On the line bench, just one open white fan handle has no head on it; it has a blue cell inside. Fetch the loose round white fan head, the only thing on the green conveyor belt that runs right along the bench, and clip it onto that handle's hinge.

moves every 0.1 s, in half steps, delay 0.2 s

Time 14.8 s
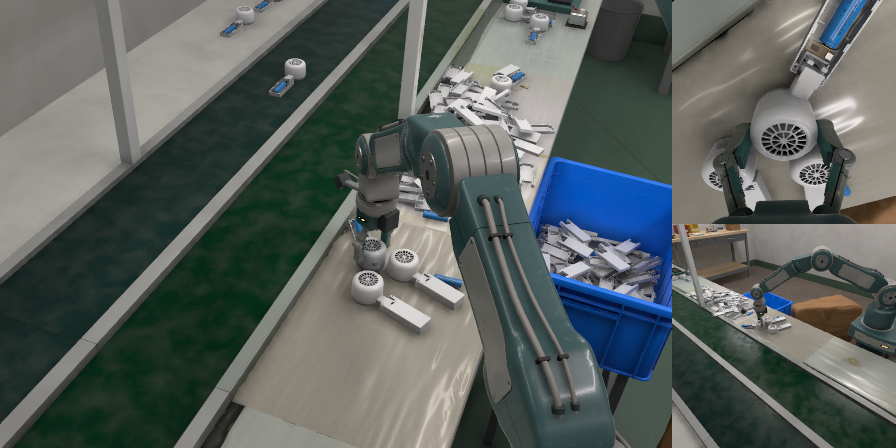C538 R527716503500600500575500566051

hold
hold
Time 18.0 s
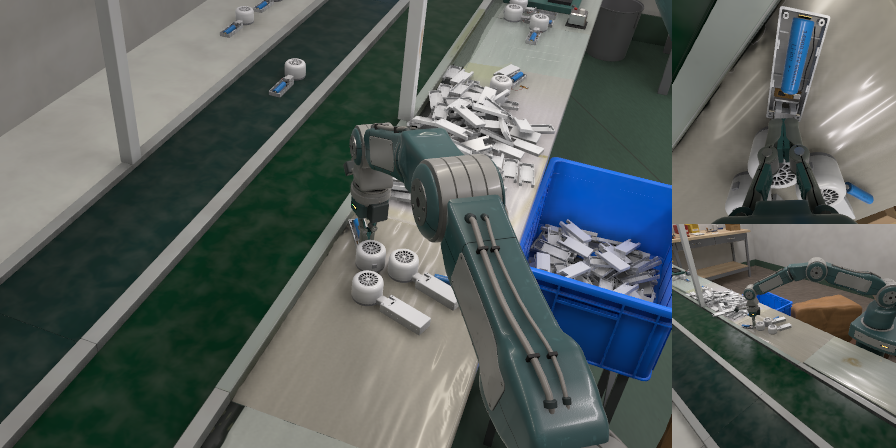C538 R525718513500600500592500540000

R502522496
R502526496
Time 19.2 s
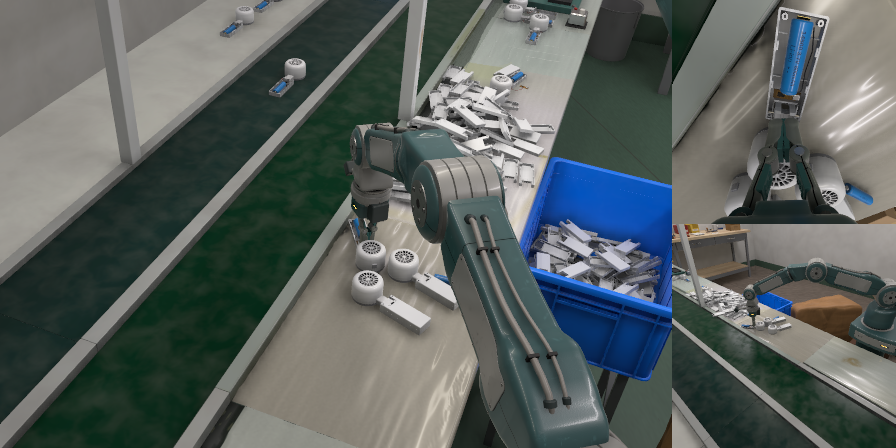C538 R525718513500600500592500540000

R500472494500500500540
R502460494500500500540
R504462490500498500540
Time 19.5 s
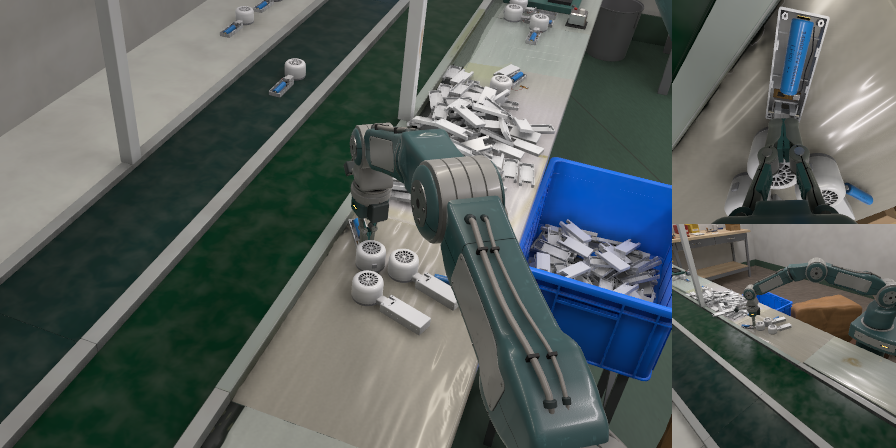C538 R525718513500600500592500540000

R503470482500488500540
R503484474500478500540
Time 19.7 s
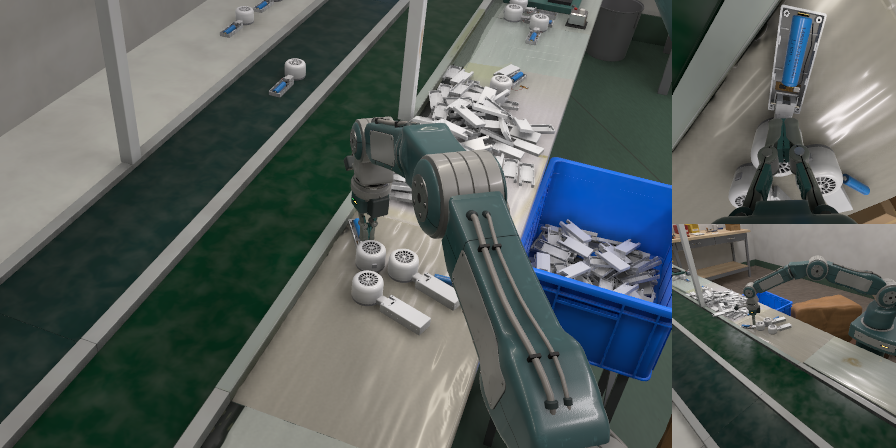C538 R525714512500600500592500540000

R505492472502474500540
R505496472502472500540
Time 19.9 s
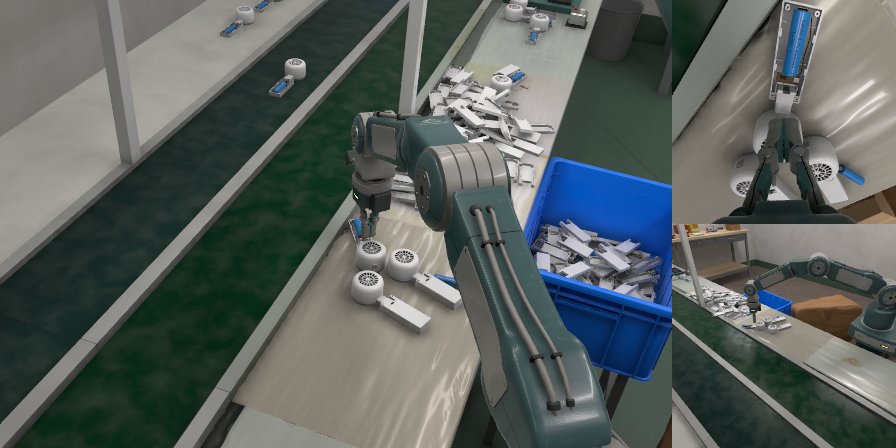C538 R525711511500600500590500543001

R505498470500472500533
R505504472500474500500
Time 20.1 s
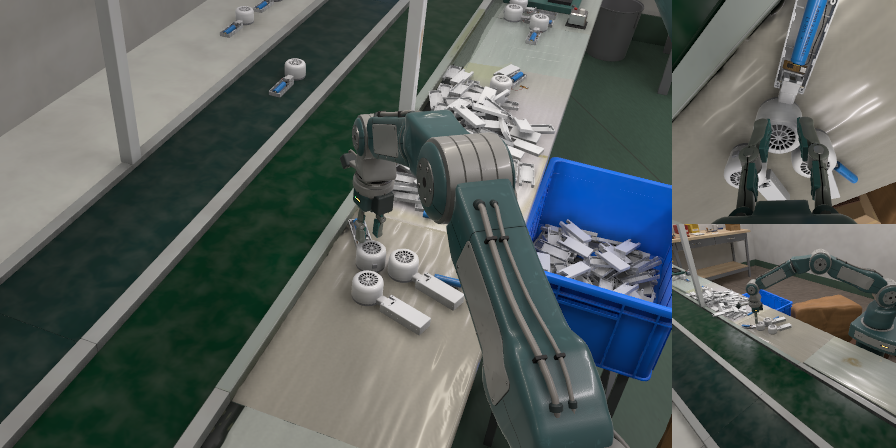C538 R526711508500600500586500552032

R503516482500484500500
R502530492
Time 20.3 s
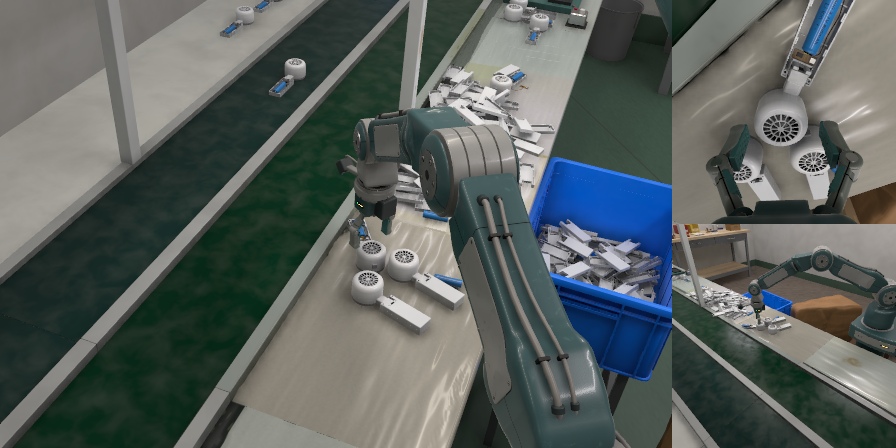C538 R526711505500600500580500561064

R502528498
R502518498
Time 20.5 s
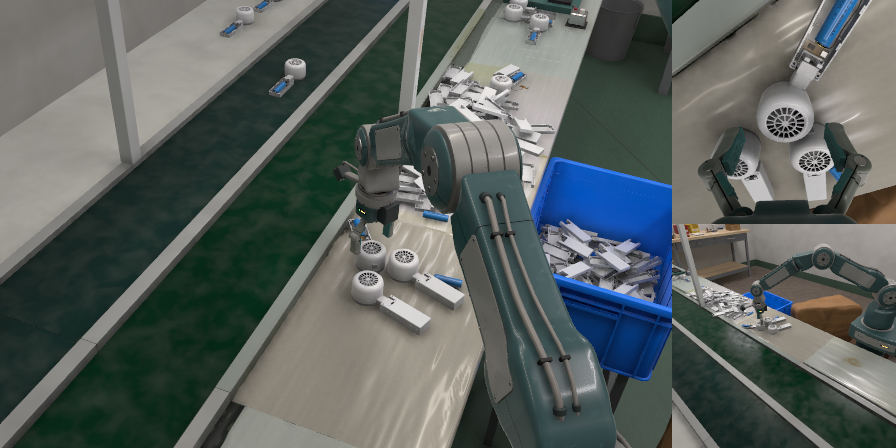C538 R527713503500600500575500566065

R500506498
hold
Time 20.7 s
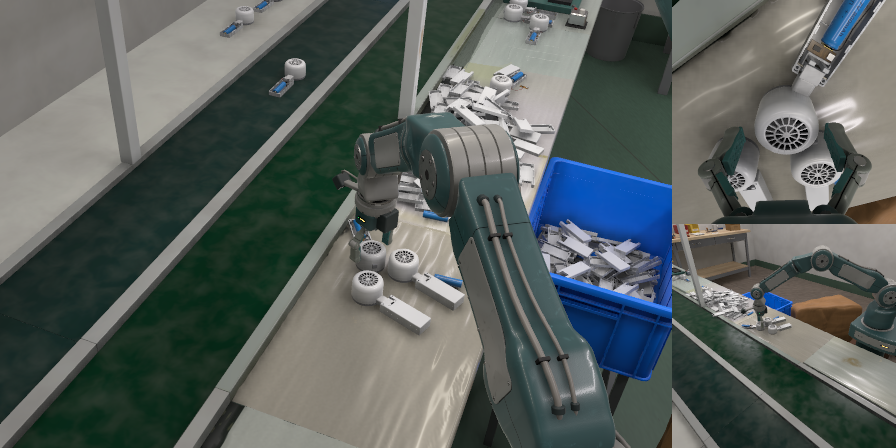C538 R527716503500600500575500566065

hold
R502496498500500500460
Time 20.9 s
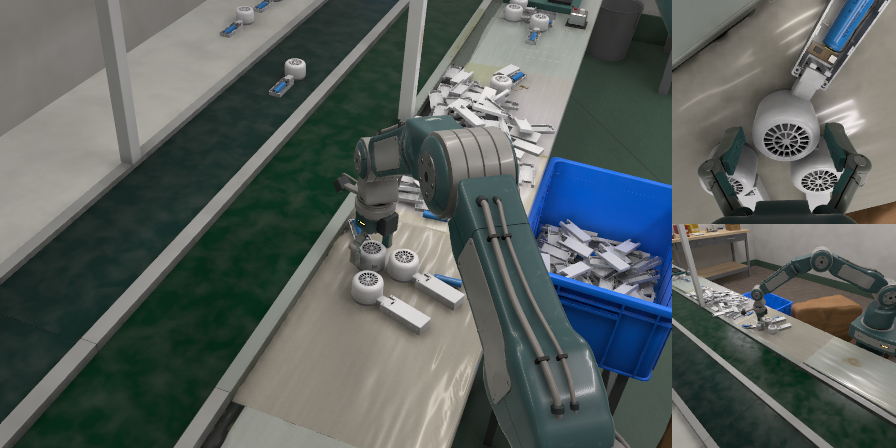C538 R527718503500600500575500566065

R502496498500500500460
R502496498500500500460
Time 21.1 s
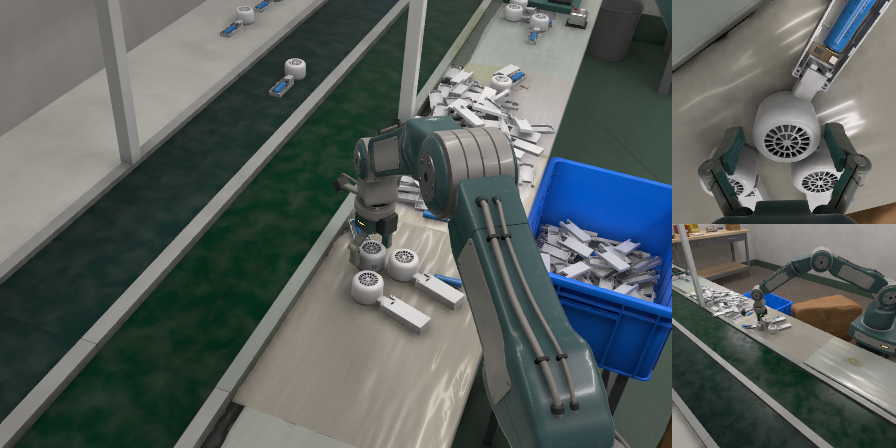C538 R526718503500600500575500566065

R500496498500500500460
R500498498500500500490
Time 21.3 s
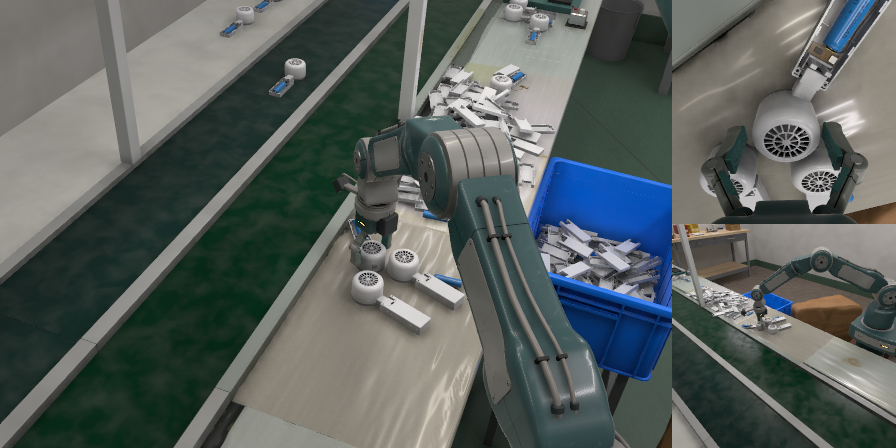C538 R527718503500600500575500566057

R500494498500500500490
R502492498500500500490
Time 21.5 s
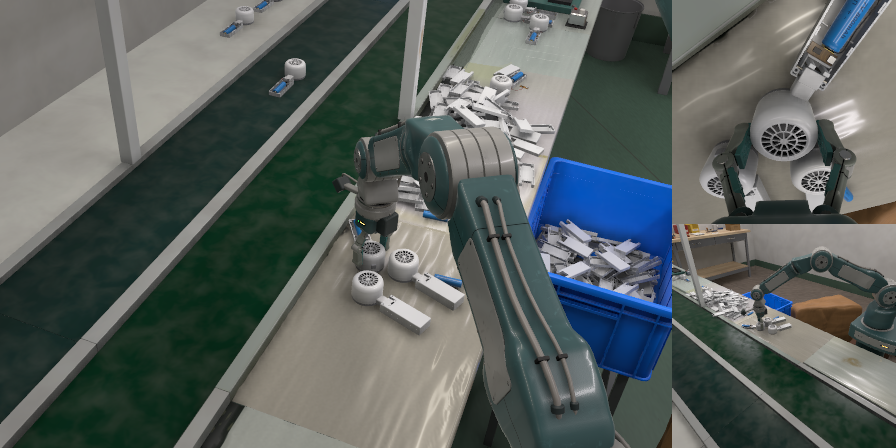C538 R527717503500600500575500566052

R502488498
R500488498
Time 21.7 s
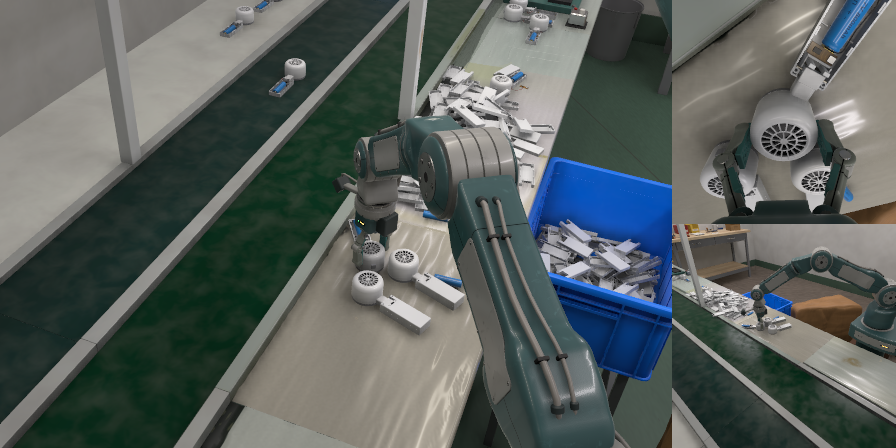C538 R527717503500600500575500566051

R500490498
hold
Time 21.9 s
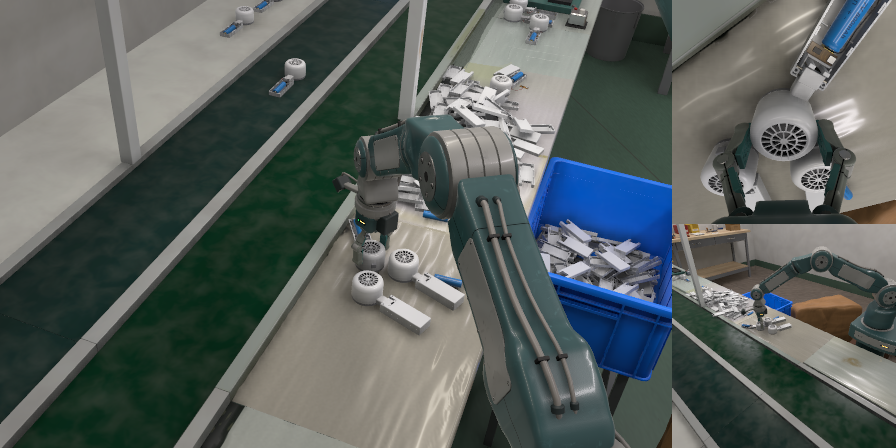C538 R527717503500600500575500566051

hold
hold
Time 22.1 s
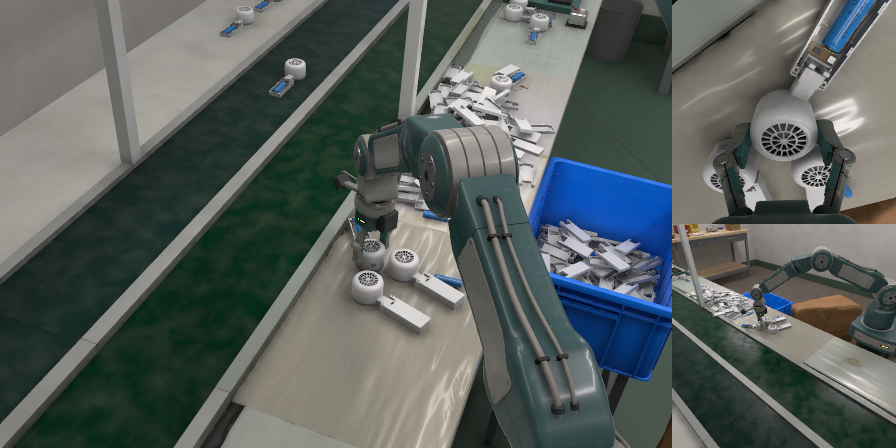C538 R526716503500600500575500566051

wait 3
R502496500
hold
hold
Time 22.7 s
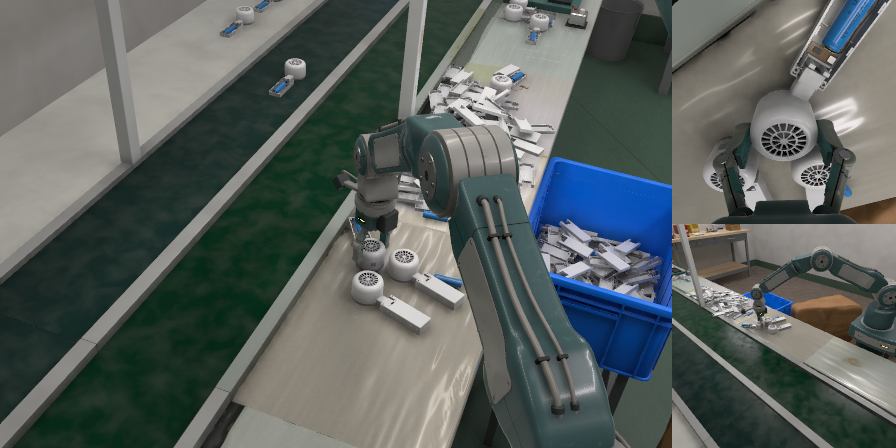C538 R527716503500600500575500566051

hold
R502498498
R502500498
R500502498
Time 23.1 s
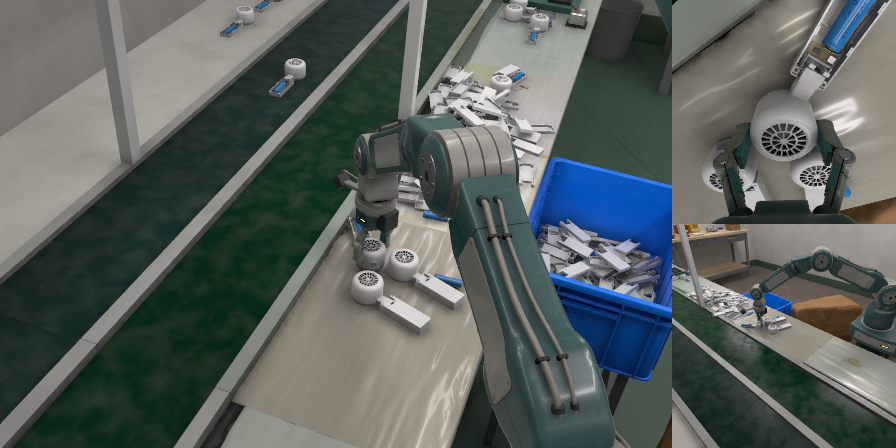C538 R527716503500600500575500566051

R500502498502500500514
hold
